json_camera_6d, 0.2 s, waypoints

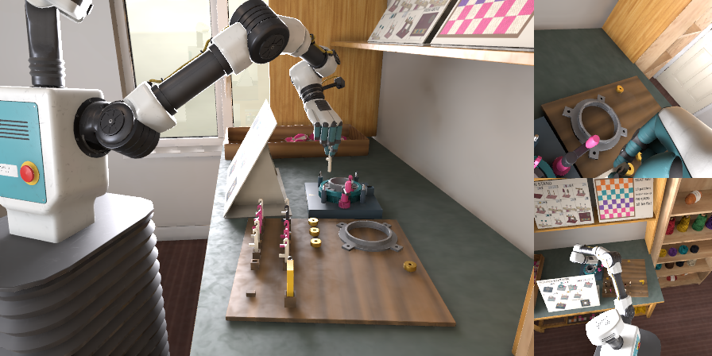R 167 -72 1038, 4 95 30, 40 26 -88, 0, tips 16 39 124, 16 58 125, 6 45 63, -10 43 56, -22 42 51. Base. Camera 477, -2 -94 -34
{"arm": {"position": [0.167, -0.072, 1.038], "rotation": [0.918, -0.151, 0.367, 0.395, 0.261, -0.881], "gripper": 0.000, "thumb": [0.016, 0.039, 0.124], "index": [0.016, 0.058, 0.125], "middle": [0.006, 0.045, 0.063], "ring": [-0.010, 0.043, 0.056], "little": [-0.022, 0.042, 0.051]}, "base": [0.000, 0.000, 0.000]}

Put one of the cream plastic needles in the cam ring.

{"arm": {"position": [0.166, -0.072, 1.037], "rotation": [0.918, -0.151, 0.367, 0.395, 0.261, -0.881], "gripper": 0.000, "thumb": [0.017, 0.048, 0.121], "index": [0.018, 0.048, 0.122], "middle": [0.006, 0.045, 0.063], "ring": [-0.010, 0.043, 0.056], "little": [-0.022, 0.042, 0.051]}, "base": [0.115, 0.030, -0.070]}
